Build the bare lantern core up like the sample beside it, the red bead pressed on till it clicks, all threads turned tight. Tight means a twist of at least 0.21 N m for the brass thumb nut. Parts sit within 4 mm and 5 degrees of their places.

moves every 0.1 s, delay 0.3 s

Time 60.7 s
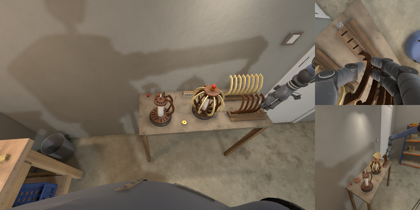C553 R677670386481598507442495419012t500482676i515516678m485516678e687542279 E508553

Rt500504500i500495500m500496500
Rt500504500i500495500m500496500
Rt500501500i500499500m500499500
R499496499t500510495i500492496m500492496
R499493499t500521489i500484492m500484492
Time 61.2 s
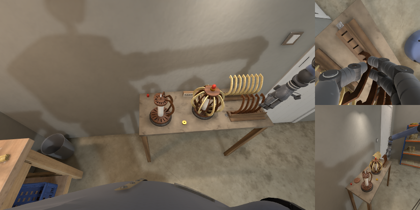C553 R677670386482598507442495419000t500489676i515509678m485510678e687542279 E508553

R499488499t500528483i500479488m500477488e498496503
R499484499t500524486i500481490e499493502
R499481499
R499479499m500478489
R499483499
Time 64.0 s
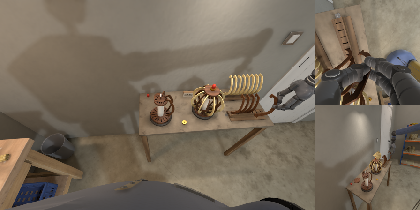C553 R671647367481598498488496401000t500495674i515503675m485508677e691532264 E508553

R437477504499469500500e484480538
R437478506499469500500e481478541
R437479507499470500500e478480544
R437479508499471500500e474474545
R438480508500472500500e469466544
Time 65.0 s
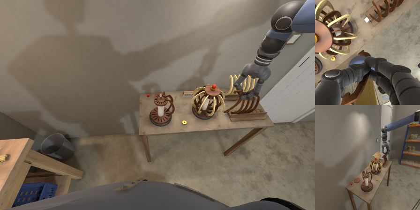C553 R610627371498599483582492443000t500495674i515503675m485508677e672508299 E508553

R437485514500472500500t500522487m500476487e456482540
R438485515501472500500e453483538
R438486516501472500500e451484536
R439487517501472500500e449486534
R439488518501472500500e449487531
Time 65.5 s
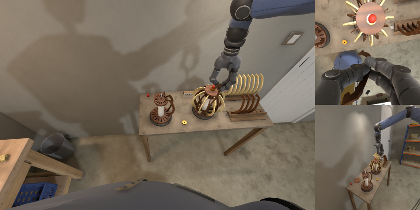C553 R579619378507599484599491491000t500495674i515503675m485508677e650496322 E508553

R439489519501472501500e448488528
R439490519501472501500e448489525
R440490519501472500500e447489522
R440491519501472500500
R440491519501473501500
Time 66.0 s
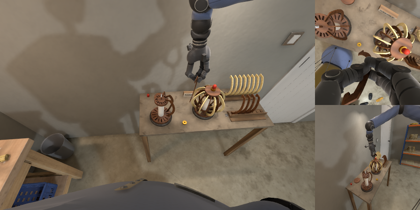C553 R549613389514599491591491541000t500495674i515502675m485508677e623487339 E508553

R440491519501472501500
R440492519501472501500
R441494519501473500500e446493510
R447497517501476500500e445486503
R455500515501479501500e451485499
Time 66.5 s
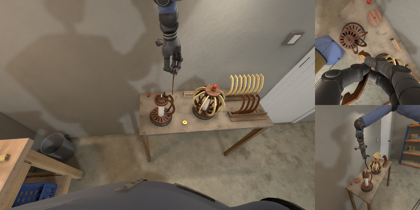C553 R518609399516599500559491580000t500495674i515502675m485508677e594482349 E508553

R468506510501485501500
R482512506501491501500t500521488
R493524503501496501500
R498535501
R499548499
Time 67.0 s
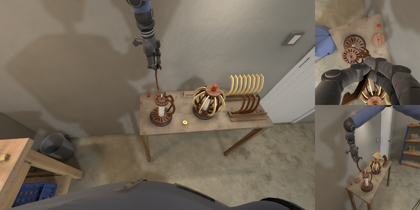C553 R496610408515599505526491596000t500495674i515502675m485508677e569476352 E508553

R499556498
R498561497500500500500
R499561497499500499500
R500555496498500498500
R500547495497500498500
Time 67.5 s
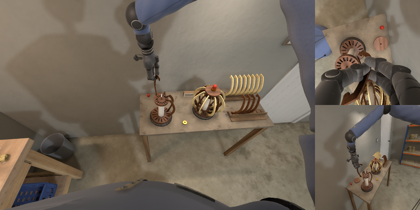C553 R495634408514599506524491597000t500494674i515502675m485508677e565489358 E508553

R501534496497500499500
R500523497498500499500
R500511497
hold
hold
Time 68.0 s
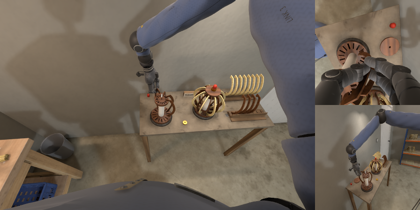C553 R495659407517599500524495597000t500494674i515502675m485508677e560508365 E508553

hold
Rm500475486
R499499500
R499499500
R499499500
R499499500
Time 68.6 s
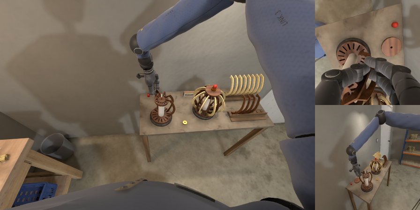C553 R495661406517598500524495597000t500494674i515502675m485508677e558510366 E508553

hold
hold
R499499499
R498501500500499500500e493499500
R498503500500498500500e488496499
R497503500500498500500e490497499
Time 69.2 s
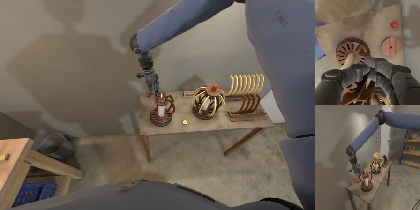C553 R495661407517598500524495597000t500494674i515502675m485507677e558511366 E508553

R498504499
R499504499
R500504499
R500502499
R500501498
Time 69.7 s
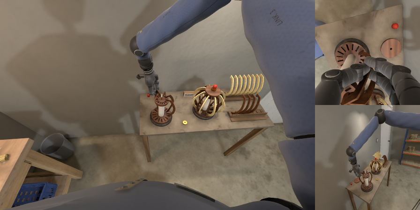C553 R495663407517598501522496597000t500494674i515502675m485507677e555509366 E508553

R500502498
R499503498
R499504499
R499504499
R499503499
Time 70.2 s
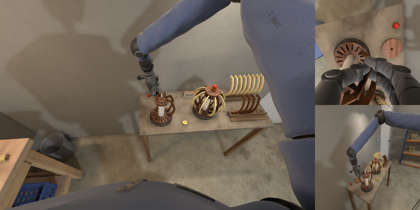C553 R495665407517599501522496597000t500494674i515502675m485507677e555510366 E508553

R499502499
hold
Rt500520489m500475485
hold
hold
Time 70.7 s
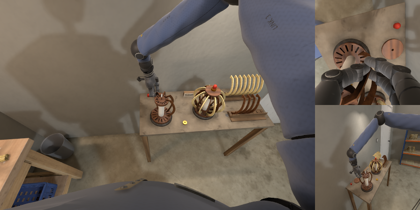C553 R495667407517598501522496597000t500494674i515502675m485507677e555512366 E508553

Rt500512494i500490495m500485493
Rt500501500i500499500m500499500
Rt500499500i500501500m500501500
Rt500498500i500502500m500502500
R500500499t500497499i500503499m500503499
Rt500497500
Rt500497500m500502500
Rm500501500
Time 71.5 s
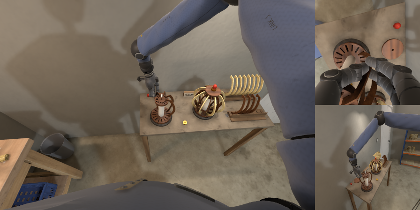C553 R495667407517598501522496597000t500492675i515505676m485510677e555512366 E508553

Ri500501500
Ri500503501
Rt500498501i500505502m500501501
Rt500497502i500506502
R498497503t500496502m500501501e496500500
R495495510i500503501m500501501e487495498
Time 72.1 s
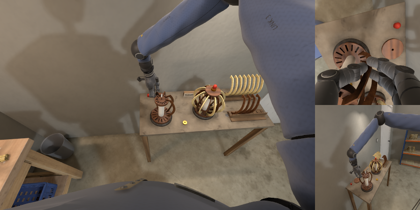C553 R496667407517598501522496597000t500489674i515507676m485512677e555512366 E508553

R491492516e479492497
R487490521e474492496
R491488520500502500500i500501500e480494497
R501485515500507500500e495495498
R516480509500514501500
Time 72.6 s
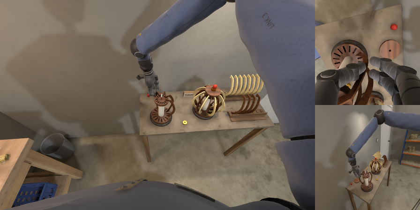C553 R494665411517599500522496597007t500485676i515513678m485514678e550510365 E508553

R531475503500522501500
R543473496500528500500
R551473490500531499500
R554475484500532499500
R556478480499532500500
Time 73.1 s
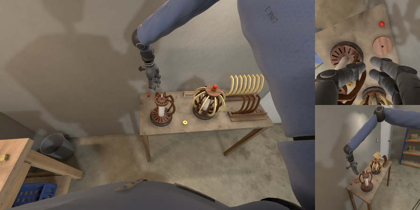C553 R499657418516599497540496591007t500485676i515514678m485514678e553505364 E508553

R556480478499532500500
R557482478499531499500
R556482477499531499500
R556482477498532499500e562498478
R557483478498533499500t500499500i500501500m500501500e562499474
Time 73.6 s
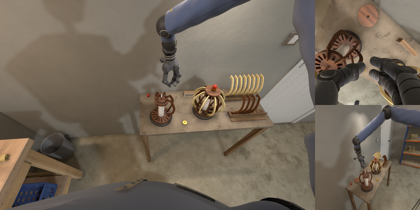C553 R526645410512599489583496555007t500485676i515514678m485514678e586499359 E508553

R557484479499533500500e562502471
R558486478499533500500
R559488479498533499500
R560492480498533499500t500499500i500501500
R560495481499533500500e556513460
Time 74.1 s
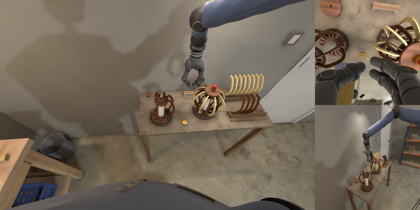C553 R556637399504598483600496500008t500484676i515515678m485515678e620497345 E508553

R561499482499534500500e554514457
R560503484499534499500e549517458
R560507485499533499500t500499500m500501500e546520457
R559511486499532500500e542523458
R560514487499532500500e539525458
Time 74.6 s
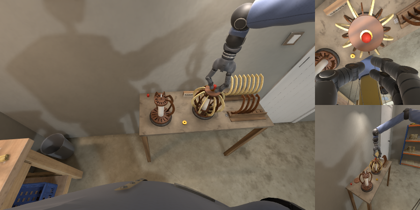C553 R587633389493598483582496443010t500483676i515516678m485515678e651502323 E508553

R559517488499532499500e535526459
R558518488500532499500e532526458
R556519487500531499500e531533457
R555518488500530499500e528538459
R556521487500531499500e524534460
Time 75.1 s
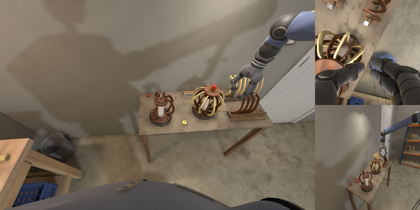C553 R618640382483598488535494407011t500482677i515516678m485516678e673513300 E508553

R556523489500531499500e519524463
R554526491500531500500e515521468
R549527494500529499500e511523476
R542527499501525499500e508526483
R530524504501518499500e503523495
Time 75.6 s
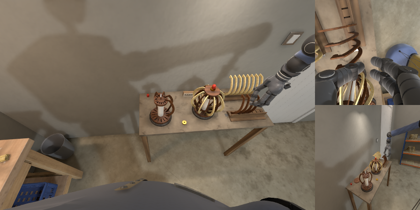C553 R648652377479598498480493402012t500482677i515516678m485516678e686528278 E508553

R518519507501511499500
R506511508501505499500
R500504504
hold
hold
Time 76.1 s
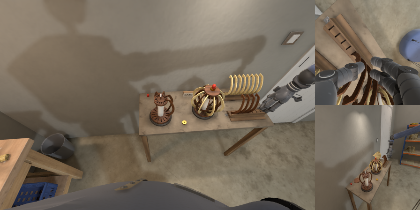C553 R668665378480598505444493418012t500482677i515516678m485516678e689538272 E508553

hold
hold
hold
R498498499
hold
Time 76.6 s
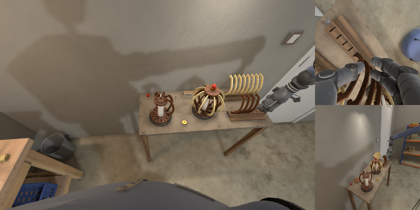C553 R668667379481598506442494418012t500482677i515516678m485516678e689539272 E508553

hold
R498501504500501499500
R497503510
R497504513
R498503512
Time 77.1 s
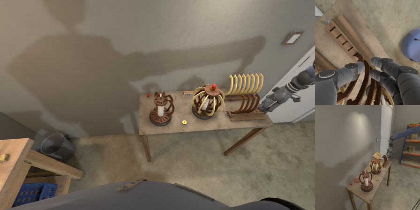C553 R668667379481598506443494418012t500482677i515516678m485516678e689539272 E508553

R499502509
R500500506
R500499503
R500499501
hold
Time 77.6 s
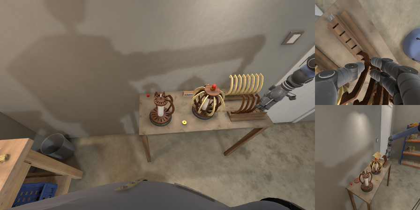C553 R668669384481598506442494419012t500482677i515516678m485516678e687540278 E508553

hold
Rt500504500i500496500m500495500
Rt500505500m500494500
Rt500505500i500496500m500494500
Rt500505500i500495500m500494499
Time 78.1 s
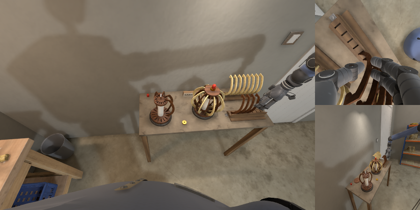C553 R668670386481598506442494419011t500482677i515516678m485516678e687540279 E508553

R499497499t500505500
R499495499t500504500i500495500m500497500
R498493499t500509496i500493497m500492497
R498488499t500519489i500486493m500483492
R499484500t500527483i500481489m500476487
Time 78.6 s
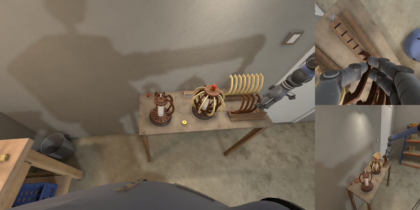C553 R668669386482598506442494419000t500489677i515509678m485509678e687540279 E508553

R499481500t500524485
R499480499t500524486i500483491m500475487
R500481498
R500484499
R499488499
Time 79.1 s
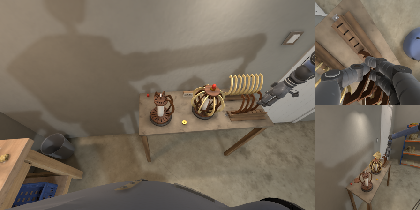C553 R668663386482598507442495419000t500494674i515503675m485507678e687538278 E508553

R499492499
R499495499
Re498498505
hold
hold
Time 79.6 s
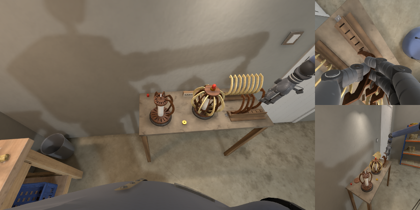C553 R669657386482598507442494419000t500494674i515503675m485507678e688536276 E508553

hold
hold
Rt500523487m500475486
hold
R499498498
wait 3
R498497491500503500500
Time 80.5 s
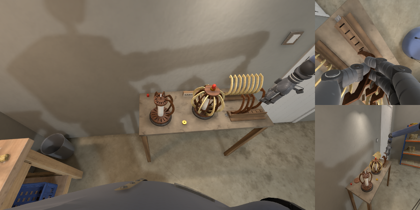C553 R669657385482598506442494419000t500494674i515503675m485507678e688535276 E508553

R496496481500506500500
R491497468500511500500
R485498459500514500500
R476499458500515500500
R467498464500515500500t500522488m500474486e508506467
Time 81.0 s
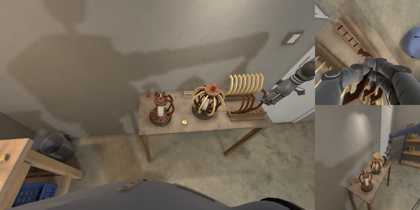C553 R668657382482598507438494421000t500494674i515503675m485507678e689536272 E508553

R455498473500515500500e504504481
R445497480500515501500e500502494
R438496486499513501500e500500504
R436494490500512501500e497498514
R436494493500512501500
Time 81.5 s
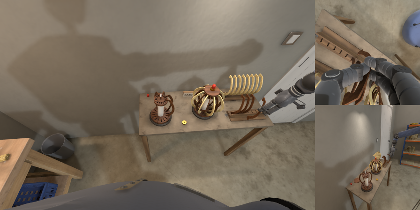C553 R654657365485598512420496440000t500494674i515503675m485507678e693540254 E508553

R435495494500512501500
R435495496500512501500m500473485e490496536
R435495496499512501500e487493543
R435494497499512501500e485494546
R435494498500513501500e480494551
